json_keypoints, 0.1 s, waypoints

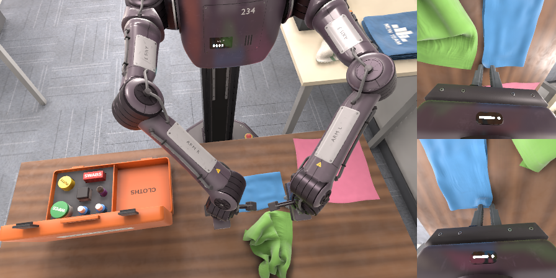R 513 -87 24, -20 0 -98, 98 0 -20, 15. L 510 146 28, -28 0 -96, -96 1 28, 15. Base. Camera 770 -135 939, -50 5 -86, 12 99 -2
{"right": {"points": [537.0, -87.6, 142.0, 496.3, -87.4, 27.8, 530.2, -87.3, 21.0]}, "left": {"points": [543.3, 145.5, 143.1, 493.3, 145.8, 32.7, 526.9, 145.6, 23.0]}, "base": [0.0, 0.0, 0.000]}

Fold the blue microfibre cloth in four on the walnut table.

{"right": {"points": [537.4, -88.2, 142.9, 501.0, -87.9, 27.2, 535.1, -87.9, 21.6]}, "left": {"points": [545.5, 148.1, 144.4, 501.5, 148.4, 31.4, 535.5, 148.2, 23.6]}, "base": [-0.4, -0.1, 0.000]}
